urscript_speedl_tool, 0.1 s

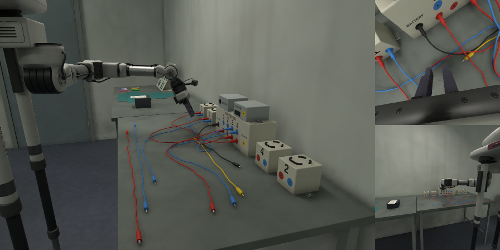R 18 310 1222, 43 90 -3, -9 1 -100, 20. Base. Camera 1239, 0 29 96, 100 1 0

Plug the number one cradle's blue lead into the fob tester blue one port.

speedl(in_tool([-0.020, 0.265, -0.014, -0.23, -0.03, 0.52]), a=5)
rq_move(208)
set_base([0.000, 0.000, 0.00])
